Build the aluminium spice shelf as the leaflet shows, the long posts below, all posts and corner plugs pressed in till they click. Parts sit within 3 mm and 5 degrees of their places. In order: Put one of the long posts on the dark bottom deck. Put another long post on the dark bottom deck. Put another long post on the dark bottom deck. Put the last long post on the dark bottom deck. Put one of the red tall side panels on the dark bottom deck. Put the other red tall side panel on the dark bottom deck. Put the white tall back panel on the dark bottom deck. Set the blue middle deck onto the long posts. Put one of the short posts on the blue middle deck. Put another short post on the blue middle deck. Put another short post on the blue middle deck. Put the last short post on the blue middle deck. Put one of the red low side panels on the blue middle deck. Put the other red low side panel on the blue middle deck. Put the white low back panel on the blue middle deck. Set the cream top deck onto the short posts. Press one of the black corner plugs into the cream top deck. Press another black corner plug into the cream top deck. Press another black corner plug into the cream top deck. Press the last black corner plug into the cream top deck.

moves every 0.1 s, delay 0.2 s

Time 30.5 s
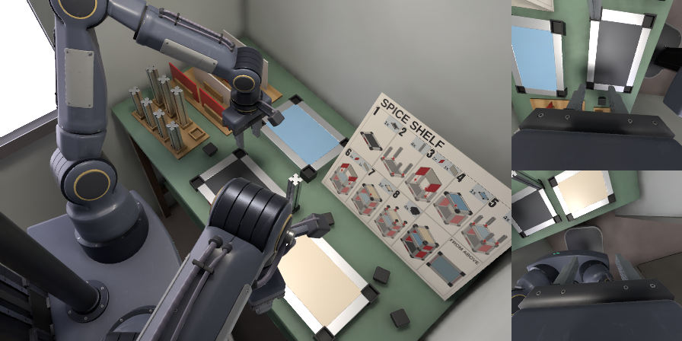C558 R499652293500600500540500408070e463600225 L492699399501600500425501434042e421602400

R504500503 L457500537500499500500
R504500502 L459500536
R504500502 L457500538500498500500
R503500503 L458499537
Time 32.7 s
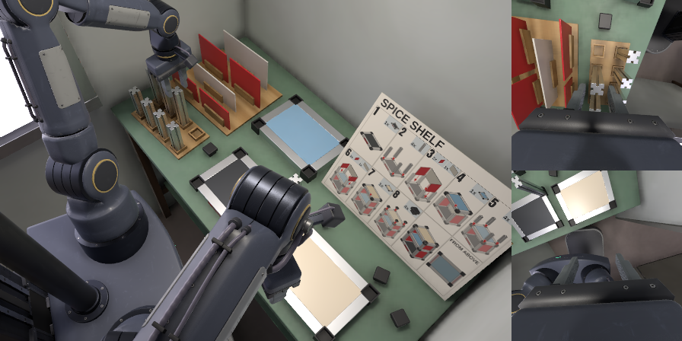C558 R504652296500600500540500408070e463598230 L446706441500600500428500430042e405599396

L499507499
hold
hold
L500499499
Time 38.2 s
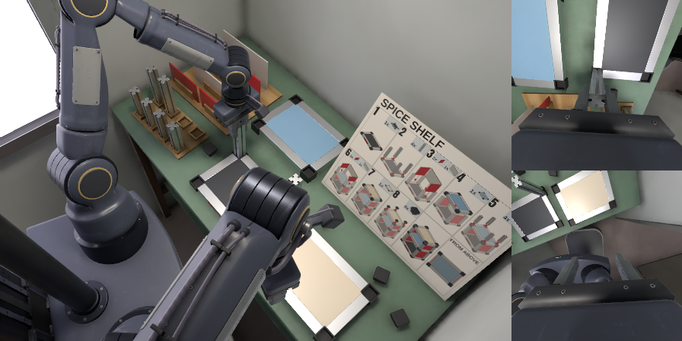C558 R504652296500600500540500408070e463598230 L489712412500600500423500436025e426607406

L498503500
hold
hold
L499500500
L499497500
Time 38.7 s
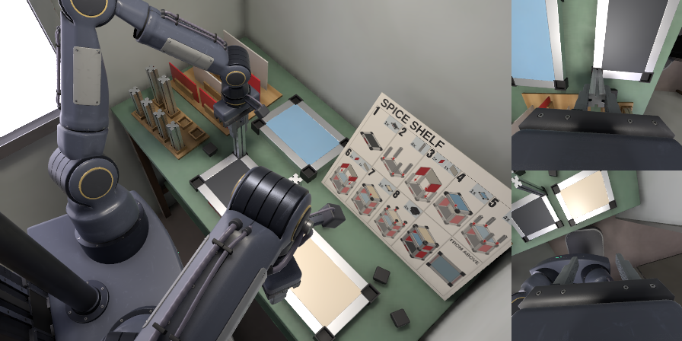C558 R504652296500600500540500408070e463598230 L489712412500600500423500436025e426607406

hold
hold
L499497500500500500517
hold
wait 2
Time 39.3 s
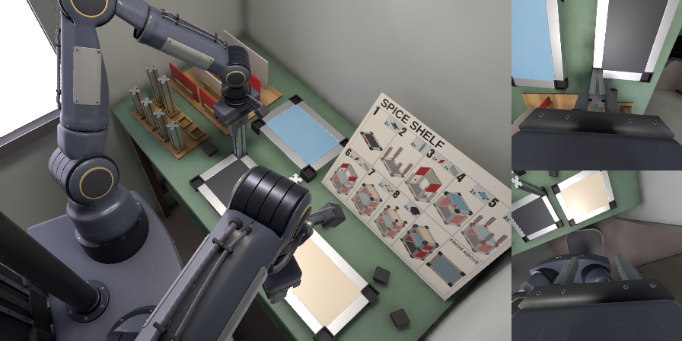C558 R504652296500600500540500408070e463598230 L489712412500600500423500436025e426607406

hold
L499500499
L499499499
L499492499
L499484500
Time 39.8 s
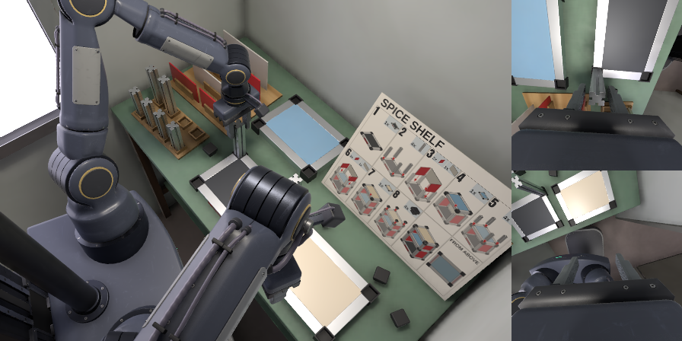C558 R504652296500600500540500408070e463598230 L489711412500600500423500436042e425606405

L495476503
L488472507500499500500
L477478516
L466487524500498500500
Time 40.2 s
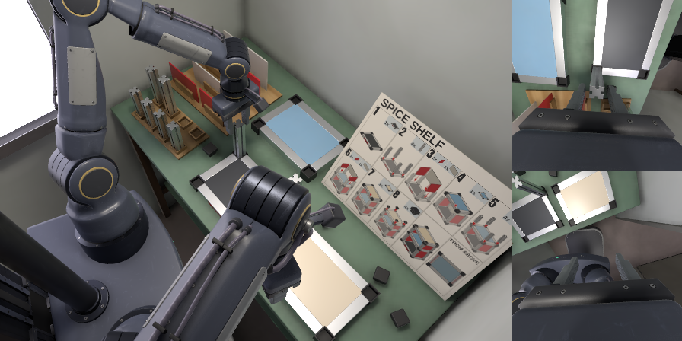C558 R504652296500600500540500408070e463598230 L487702413500600500423500436042e420603402

L459495529
L458498530500499500500
L456499531500498500500
L455500531
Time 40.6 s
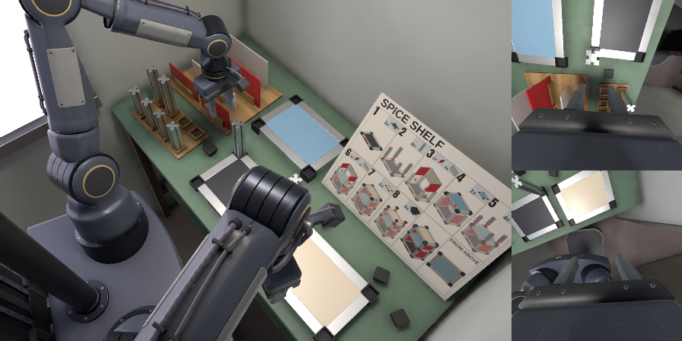C558 R504652296500600500540500408070e463598230 L474699423500600500424500434042e410600397

L456500531500498500500
L456500532
L458499530501498501500
L457500530501498501500
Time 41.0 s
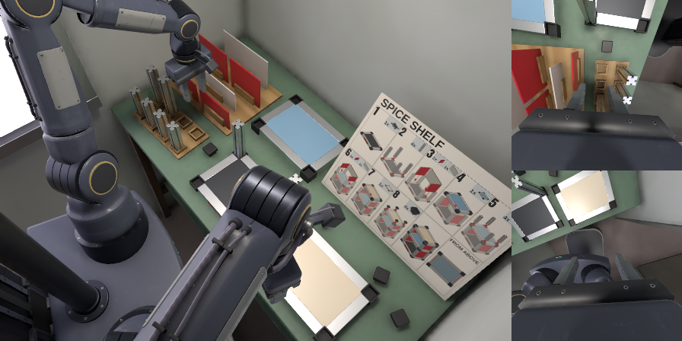C558 R504652296500600500540500408070e463598230 L455699437501600500426500432042e404598394

L464500525
L471500521500499500500
L480500513
L489500507
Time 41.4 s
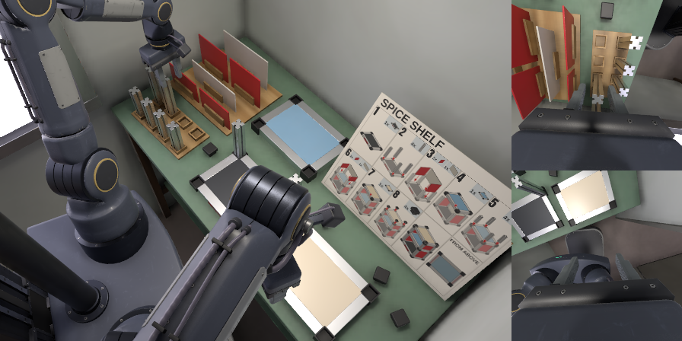C558 R504652296500600500540500408070e463598230 L439699449500600500428500431042e403599394

hold
hold
hold
hold
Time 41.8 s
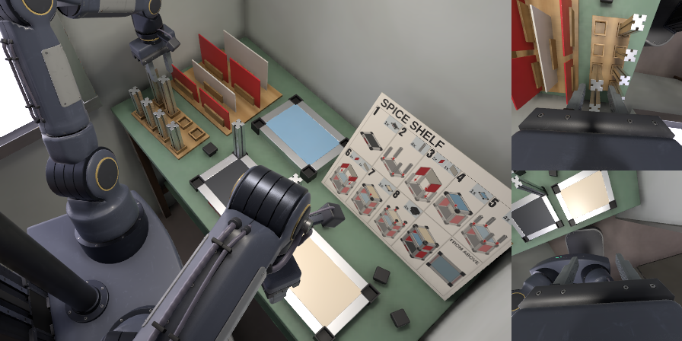C558 R504652296500600500540500408070e463598230 L435699452500600500428500431042e403599394

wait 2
L500506499
L500514498
L500522498
L500526499
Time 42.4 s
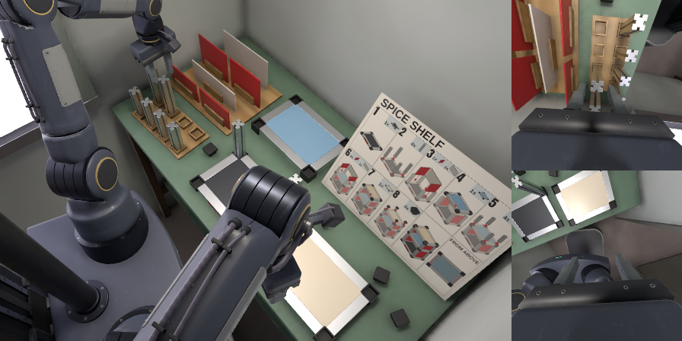C558 R504652296500600500540500408070e463598230 L435702452500600500428500431042e403600396

L500522499
L500516499
L500507499
hold
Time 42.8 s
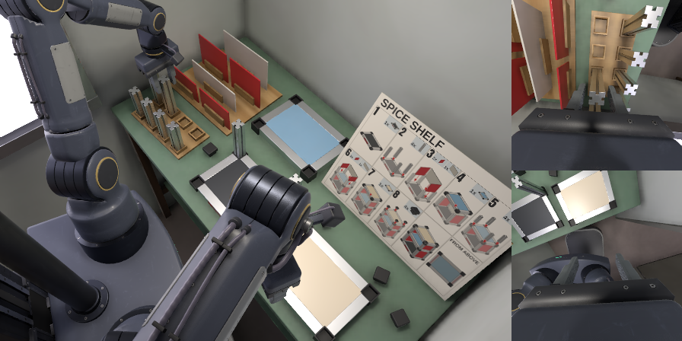C558 R504652296500600500540500408070e463598230 L436712452500600500428500431042e405602401

L499499499
hold
L499499499500499500460
L500499499500500500460
L500499500500500500460
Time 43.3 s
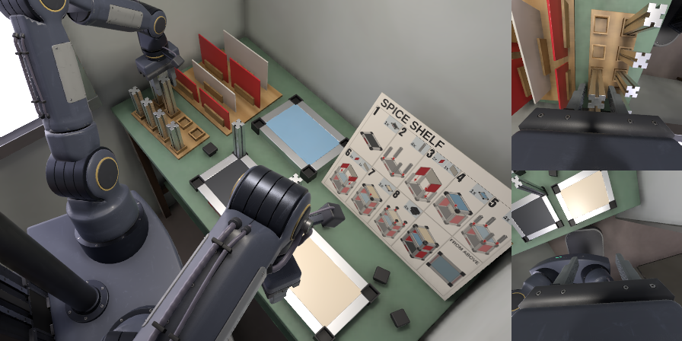C558 R504652296500600500540500408070e463598230 L435712452500600500428500430042e405602401

hold
hold
L499499499501500500470
hold
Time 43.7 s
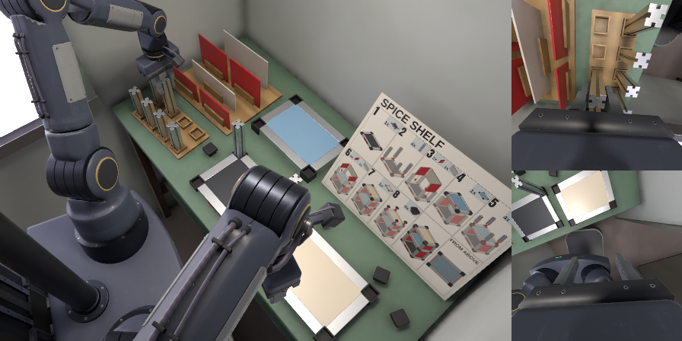C558 R504652296500600500540500408070e463598230 L435712452500600500428500430025e405602401

L499499499500500500500
hold
hold
L500498499
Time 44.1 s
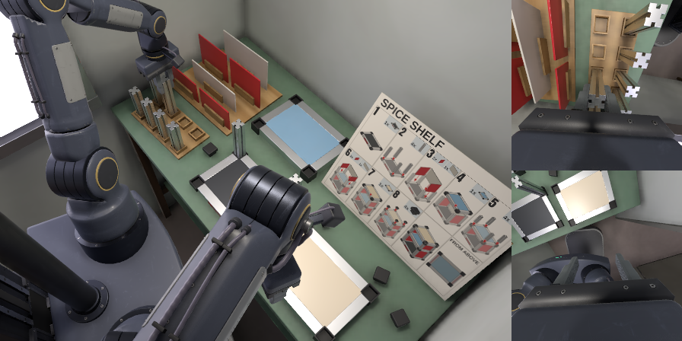C558 R504652296500600500540500408070e463598230 L435712452500600500428500430025e405602401

L500494499
L500487499
L502477495
L506468488
L511463479
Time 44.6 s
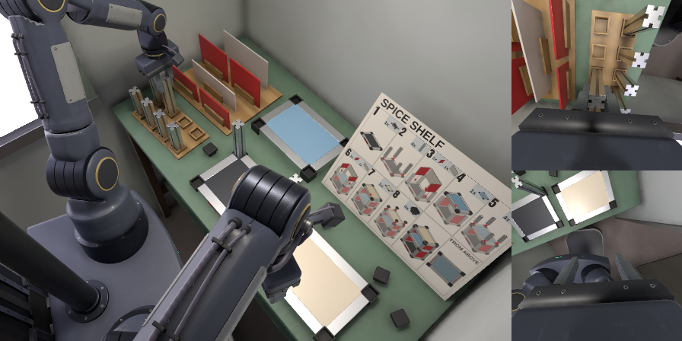C558 R504652296500600500540500408070e463598230 L436709452500600500428500430025e404601398

L516462471500501500500
L518464467
L519465464
L521468462
